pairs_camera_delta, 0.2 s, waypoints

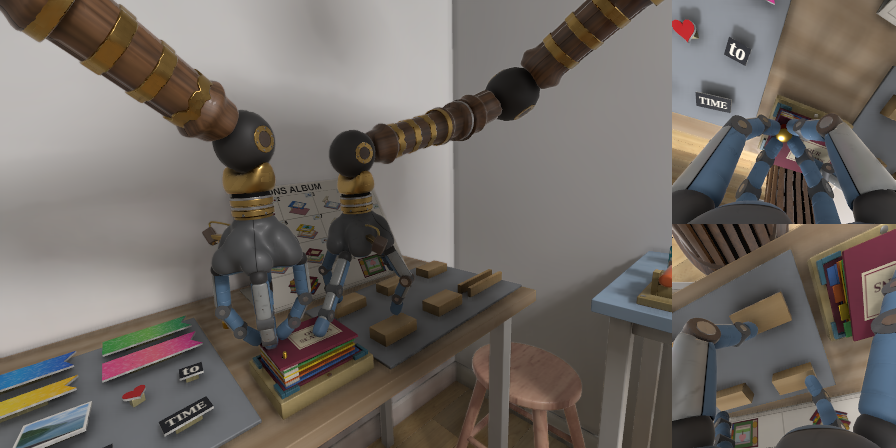R 57 150 615, 10 97 22, -85 -4 53, 105, tips 0 -63 179, 153 0 151, 0 62 179, -146 0 158. L -103 165 478, 8 98 19, -20 -18 96, 18, tips 0 19 178, 19 -2 178, -2 -19 177, -19 2 177. Base. Camera 1125, -8 -98 -19

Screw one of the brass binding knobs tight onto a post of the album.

R: position x=+0 y=+1 z=+1 rotation rx=+0.5 ry=+0.0 rz=-0.4 grip=+1 thumb thumb_x=+0 thumb_y=+0 thumb_z=+0 index index_x=+2 index_y=+0 index_z=-4 middle middle_x=+0 middle_y=+0 middle_z=+0 ring ring_x=+0 ring_y=+0 ring_z=+1 | L: position x=+1 y=+1 z=+0 rotation rx=+2.3 ry=+28.5 rz=+5.0 grip=-15 thumb thumb_x=+0 thumb_y=-6 thumb_z=-3 index index_x=-10 index_y=+3 index_z=-5 middle middle_x=+3 middle_y=+9 middle_z=-5 ring ring_x=+10 ring_y=-3 ring_z=-5 | base forward=+0 left=+0 turn_left=+0.0
